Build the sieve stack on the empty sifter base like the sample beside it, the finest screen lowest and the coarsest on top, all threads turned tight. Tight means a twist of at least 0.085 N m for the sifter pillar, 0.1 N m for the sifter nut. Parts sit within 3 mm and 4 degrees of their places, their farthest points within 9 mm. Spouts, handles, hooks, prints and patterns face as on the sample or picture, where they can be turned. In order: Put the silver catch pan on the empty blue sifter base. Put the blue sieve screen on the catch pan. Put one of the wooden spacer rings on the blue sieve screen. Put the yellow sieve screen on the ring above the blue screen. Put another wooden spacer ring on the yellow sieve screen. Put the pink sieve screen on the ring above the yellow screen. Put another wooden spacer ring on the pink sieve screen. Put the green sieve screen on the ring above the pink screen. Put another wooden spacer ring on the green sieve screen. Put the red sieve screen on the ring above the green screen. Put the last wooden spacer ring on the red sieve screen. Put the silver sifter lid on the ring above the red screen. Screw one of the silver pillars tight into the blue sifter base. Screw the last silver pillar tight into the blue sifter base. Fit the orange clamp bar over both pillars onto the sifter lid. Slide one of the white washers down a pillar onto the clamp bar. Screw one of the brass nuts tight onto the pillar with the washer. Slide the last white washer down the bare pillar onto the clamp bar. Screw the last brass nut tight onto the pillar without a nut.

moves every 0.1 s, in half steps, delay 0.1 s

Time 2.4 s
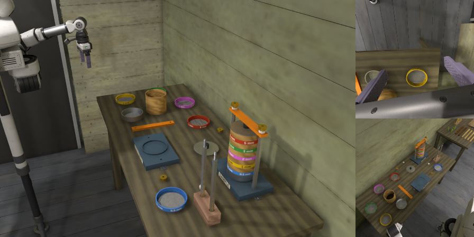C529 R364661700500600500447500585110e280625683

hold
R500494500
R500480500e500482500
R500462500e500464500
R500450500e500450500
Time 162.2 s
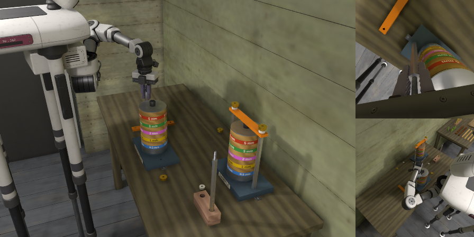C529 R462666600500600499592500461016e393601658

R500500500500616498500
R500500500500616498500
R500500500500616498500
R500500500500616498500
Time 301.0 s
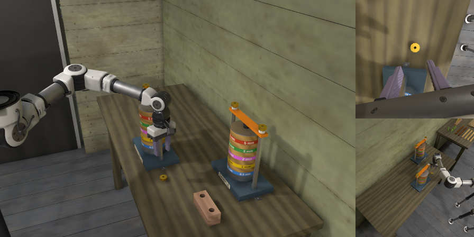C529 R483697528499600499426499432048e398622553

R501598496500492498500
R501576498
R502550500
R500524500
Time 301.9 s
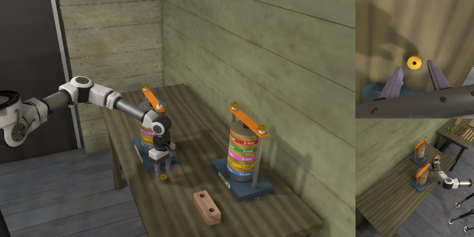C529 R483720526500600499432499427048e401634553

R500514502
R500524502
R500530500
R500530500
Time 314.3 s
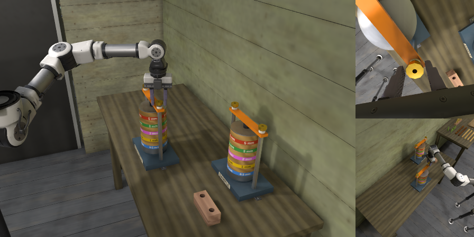C529 R479652554499600500600501509040e390599551

R500498500500388500500
R500500500500394500500
R500500500500430500500
R500500500500470500500
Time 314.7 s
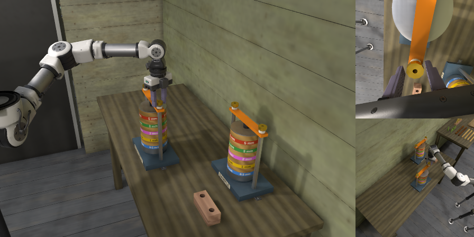C529 R479652554499600500566500575040e390597550

hold
R500500500500500500460
hold
hold
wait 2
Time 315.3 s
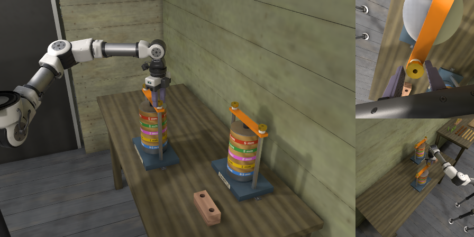C529 R479652554499600500555500583040e390596549

hold
hold
hold
R500500498500508500500
R500500498500544500500
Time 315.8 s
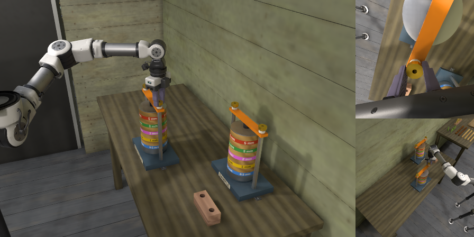C529 R479652554499600500555500583029e390596549

R500500498500584500500
R500500500500610500500
R500500500500616500500
R500500500500616500500
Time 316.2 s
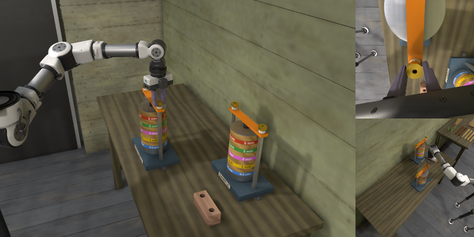C529 R479652554499600500587500549029e390599550

R500500498500614500500
R500500498500614500500
R500500500500614500500
R500500500500614500500
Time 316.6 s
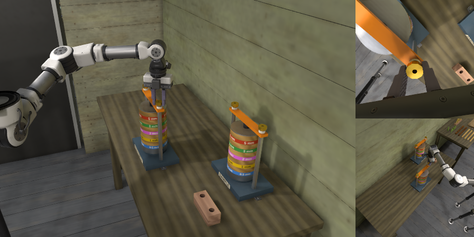C529 R479652554500600500596500472029e390603552

R500500500500614500500
R500500500500614500500
R500500500500614500500
R500500500500614500500
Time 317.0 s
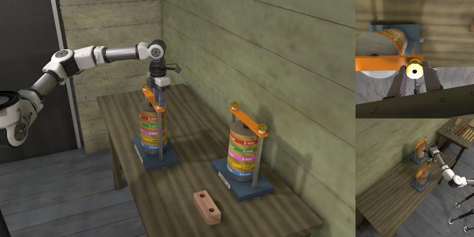C529 R479652554500600500548500412029e391607553

R500500500500614500500
R500500500500614500500
R500500500500614500500
R500500500500614502500
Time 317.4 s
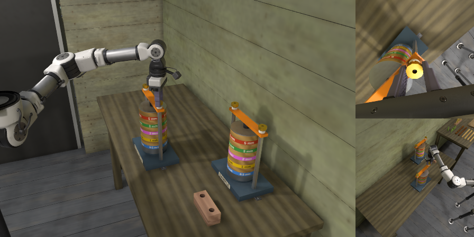C529 R479652554500600500471500404029e391610554

R500500500500614500500
R500500498500614500500e498492499
R500500500500614500500
R500500500500616500500
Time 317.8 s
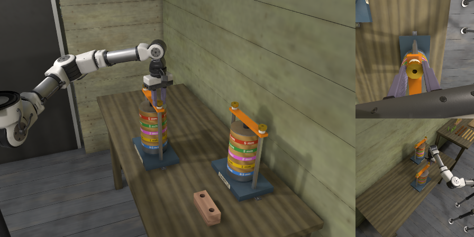C529 R479652554500600500412500453029e391611554

R500500500500616500500
R498500500500614500500
R500500498500614500500e498490499
R500500498500614500500
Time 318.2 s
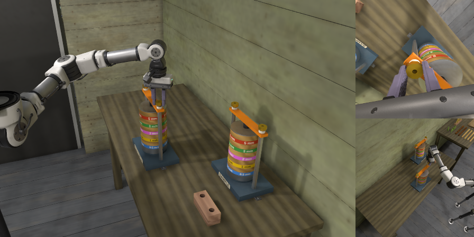C529 R479652554500600500405500530029e392612554

R500500500500614500500e498492499
R500500500500614500500
R498500500500608500500
R498500500500570500500
